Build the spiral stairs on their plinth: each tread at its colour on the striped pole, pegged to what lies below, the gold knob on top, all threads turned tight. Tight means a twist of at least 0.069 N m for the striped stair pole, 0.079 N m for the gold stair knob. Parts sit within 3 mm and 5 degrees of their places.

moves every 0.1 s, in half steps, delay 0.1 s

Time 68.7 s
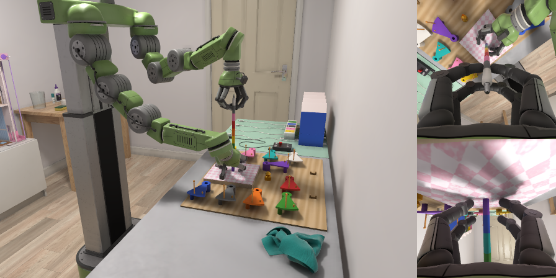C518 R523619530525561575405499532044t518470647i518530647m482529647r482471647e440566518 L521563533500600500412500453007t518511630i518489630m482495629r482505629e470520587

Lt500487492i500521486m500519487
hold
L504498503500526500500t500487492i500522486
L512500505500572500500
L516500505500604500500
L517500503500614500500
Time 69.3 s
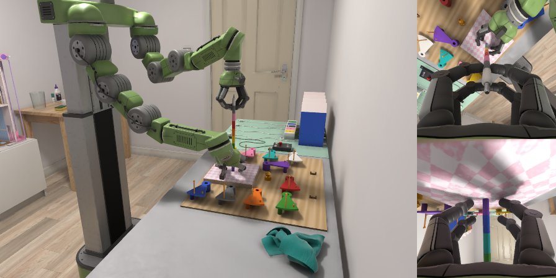C518 R523619530525561575405499532044t518470647i518530647m482529647r482471647e440567518 L522563533500600500401500486006t518511630i518489631m482495629r482505629e471521586

Ri500501501 L517500498500614500500e516502492
L515500495500614500500e514492493
L513500491500614500500e512488492
L512500487500616500500
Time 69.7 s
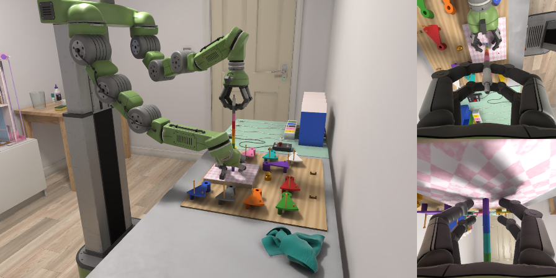C518 R523619530525561575405499533044t518470647i518530647m482529647r482471647e440567518 L526563532500600500424500565006t518511630i518489631m482495629r482505629e474520585

L509500487500616500500
L504500487500616500500
L501500484500614500500
L496500484500614500500
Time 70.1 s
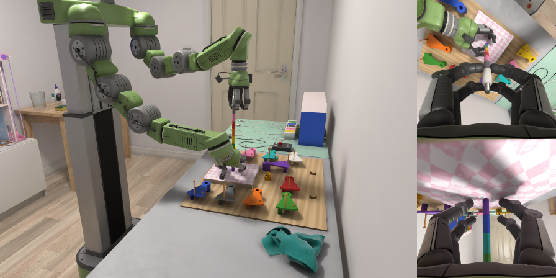C518 R523619530525561575405499533044t518470647i518530647m482529647r482471647e440567518 L527563528500600500501500600006t518511630i518489631m482495629r482505629e476522581

L493500486500616500500
L492500488500614500500
L488500490500614500500
Re500504500 L485500492500616500500e494498496
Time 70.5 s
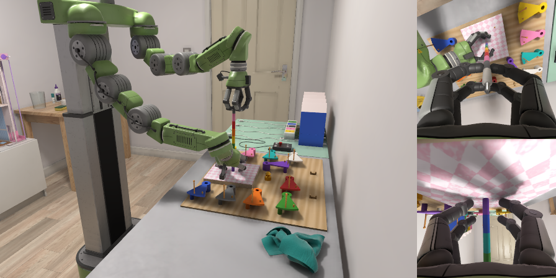C518 R523619530525561575405499533044t518470647i518530647m482529647r482471647e440567518 L526563525500600500576500565006t518511630i518489631m482495629r482505629e476524579

Re498506501 L483500497500616500500e489488501
L482500500500614500500e488490504
Re498500501 L482500504500614500500e487492506
Ri500502500e498504501 L484500508500614500500e488494508
